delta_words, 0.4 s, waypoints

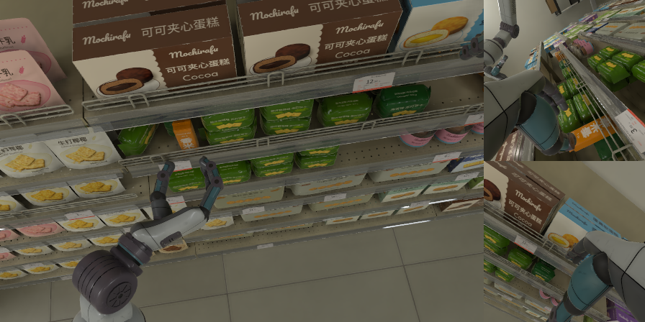R 328 566 338, 0 100 0, -15 0 99, 119, tips 21 -14 152, 30 130 154, 6 130 155. L -152 788 311, 3 9 100, -100 0 3, 48, tips 22 -24 153, 30 -92 155, 6 -93 154. Camera 2040, -5 92 38, 100 6 0

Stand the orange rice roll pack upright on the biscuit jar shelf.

R right 0 L left 12 down 4 away 76 tipaway 0 close 1t500500500i500500500m500500500
